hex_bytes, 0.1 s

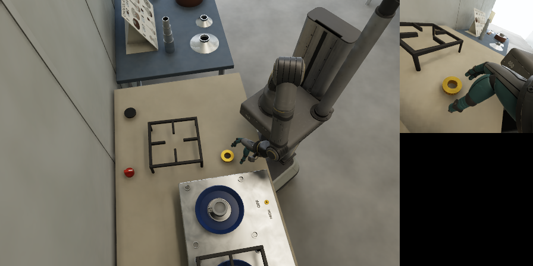R 144 1113 529, -42 89 -15, -34 0 94, 73, tips 13 -4 105, 18 82 105, 3 82 105. Base. Camera 1181, -2 87 49, 100 2 0

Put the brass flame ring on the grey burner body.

81083485480080080017D800800800800800800800800800800800800
